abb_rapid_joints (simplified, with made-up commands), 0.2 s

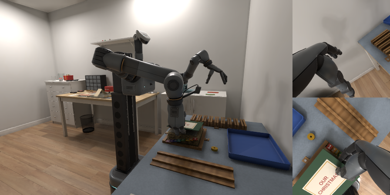R joints 68 101 -81 106 112 -68 102, 499 -410 83, 0 74 -67, 4 -67 -74, 11, tips 17 33 123, 25 61 124, 6 60 124, -13 41 59. L joints 52 50 -30 117 47 -99 54, 598 154 233, 0 0 -100, -100 0 0, 96, tips 17 13 122, 29 -106 123, 6 -107 125, -18 -107 121. Torso joints 577. Base. Camera 655 -1051 348, -46 87 -19, 89 46 -3
T_ROB_R: MoveAbsJ [67.9,101.5,-80.9,105.8,111.9,-68.4,102.2], v10, fine, tool0;
T_ROB_R: g_MoveTo 10.6;
T_ROB_R: Set_thumb [16.7,33.1,122.8];
T_ROB_R: Set_index [24.7,60.6,124.1];
T_ROB_R: Set_middle [5.6,59.8,123.9];
T_ROB_R: Set_ring [-13.4,41.5,59.0];
T_ROB_L: MoveAbsJ [51.8,49.5,-30.5,116.6,47.1,-99.1,54.0], v10, fine, tool0;
T_ROB_L: g_MoveTo 96.0;
T_ROB_L: Set_thumb [16.9,12.6,122.0];
T_ROB_L: Set_index [29.1,-106.0,123.5];
T_ROB_L: Set_middle [5.6,-106.9,124.6];
T_ROB_L: Set_ring [-18.0,-107.0,121.0];
Set_torso [576.8];
Set_base [0.0,0.0,0.0];

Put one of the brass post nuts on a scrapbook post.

T_ROB_R: MoveAbsJ [68.3,101.9,-81.0,109.1,102.4,-69.6,108.1], v80, fine, tool0;
T_ROB_R: g_MoveTo 27.2;
T_ROB_R: Set_thumb [16.7,25.7,123.3];
T_ROB_R: Set_index [25.5,67.7,124.1];
T_ROB_R: Set_middle [5.6,68.6,123.8];
T_ROB_R: Set_ring [-13.4,40.6,64.0];
